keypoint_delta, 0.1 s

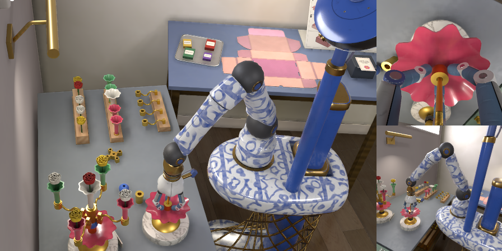R 61 1362 1075, -2 100 1, 4 1 -100, 30, tips 0 -22 147, 21 12 146, -20 12 147. Base. Camera 1489, 7 68 73, 100 -10 0

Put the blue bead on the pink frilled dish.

R500500500500500506500500495t500496499i502501500m496501499 B500500500
